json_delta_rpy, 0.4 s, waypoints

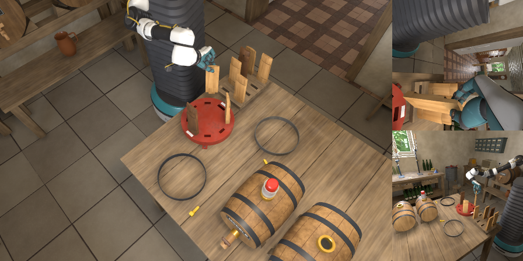R 471 -420 1031, 53 26 -81, -44 90 0, 8, tips 14 34 124, 24 56 126, 6 57 125, -10 43 56, -22 42 51. Base. Camera 874 -1169 1909, -30 43 -85, 87 50 -5

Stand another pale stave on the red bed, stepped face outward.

{"arm": {"position": {"x": -16.7, "y": -20.3, "z": -56.6}, "rotation": {"roll": 0.9, "pitch": -2.0, "yaw": 2.1}, "grip": 0.00, "thumb": {"thumb_x": 2.2, "thumb_y": 17.6, "thumb_z": -5.9}, "index": {"index_x": -1.9, "index_y": -9.9, "index_z": -3.4}, "middle": {"middle_x": -0.8, "middle_y": -8.1, "middle_z": -4.0}, "ring": {"ring_x": -0.1, "ring_y": 0.2, "ring_z": -0.1}, "little": {"little_x": 0.5, "little_y": -0.4, "little_z": 0.3}}, "base": {"forward": 0.1, "left": -0.1, "turn_left": 0.0}}
